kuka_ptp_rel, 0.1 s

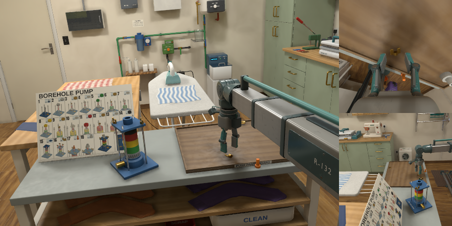R joints -6 89 138 138 0 -89 -25, 781 81 55, 0 0 -100, 52 -85 0, 47. Torso joints 663. Camera -205 356 581, 94 -5 -35, -9 -99 -8

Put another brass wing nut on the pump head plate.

PTP_REL {A1 0.00, A2 -0.53, A3 0.2, A4 0.2, A5 0.00, A6 0.53, A7 0.00}
